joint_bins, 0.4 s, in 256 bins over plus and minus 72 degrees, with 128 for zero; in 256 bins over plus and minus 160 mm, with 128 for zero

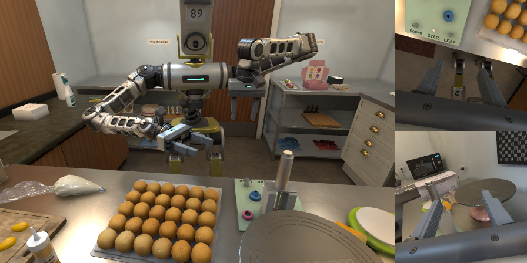R joints 55 42 -66 108 14 -11 -129, 541 -10 269, 63 78 0, 78 -63 1, 64. L joints 125 37 -107 102 -62 89 -126, 413 140 306, 0 -1 -100, -13 -99 0, 54. Torso joints 437. Base. Camera 1041 -57 560, -90 6 -44, 7 100 0

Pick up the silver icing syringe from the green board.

111 96 137 116 109 115 120 149 123 148 119 137 115 123 114 125 128 128 128 128
